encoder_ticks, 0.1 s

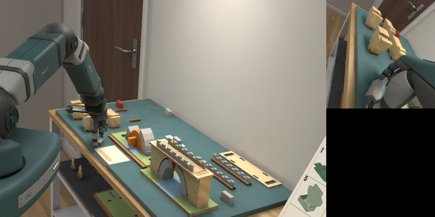R joints -88 70 65 8 -3, 70 717 35, 3 -2 -100, -1 100 -2, 37, tips 15 11 124, 15 83 126, 7 43 74. Torso joints 731. Base. Camera 506 -751 732, -13 93 -35, 98 17 7
1046,2849,2789,2144,2015,37,15,11,124,15,83,126,7,43,74,731,0,0,2048

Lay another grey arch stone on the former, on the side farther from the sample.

1047,2851,2780,2161,2013,29,15,17,124,15,79,126,7,43,74,731,0,0,2048
